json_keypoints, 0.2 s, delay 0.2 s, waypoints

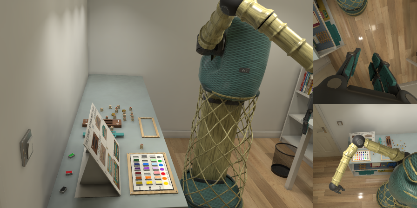R 723 161 359, 0 0 -100, 37 93 0, 34. Base. Camera 1701 -477 799, -93 -1 -37, -5 99 9
{"arm": {"points": [722.6, 161.5, 479.4, 712.4, 136.1, 359.4, 732.7, 186.4, 359.3]}, "base": [0.0, 0.0, 0.000]}

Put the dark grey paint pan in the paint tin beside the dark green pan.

{"arm": {"points": [723.3, 160.2, 479.5, 713.6, 135.1, 359.4, 733.5, 185.6, 359.5]}, "base": [37.5, 0.0, 0.001]}
